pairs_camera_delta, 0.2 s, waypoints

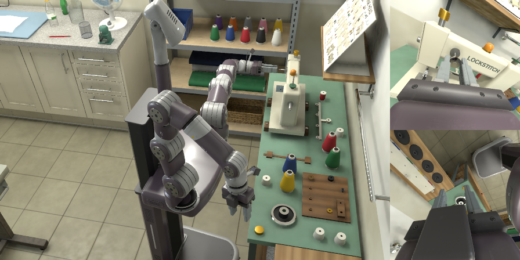R 152 278 1301, 15 79 60, -79 -27 55, 44. L 431 -328 2103, 98 11 -18, -21 45 -87, 25. Base. Camera 1418, -4 -74 -67

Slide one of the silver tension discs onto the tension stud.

R: position x=+0 y=+0 z=+0 rotation rx=+0.1 ry=+0.0 rz=+0.0 | L: position x=+3 y=+0 z=-1 rotation rx=-0.1 ry=+0.0 rz=-0.1 grip=-25 | base forward=+0 left=+0 turn_left=+0.0
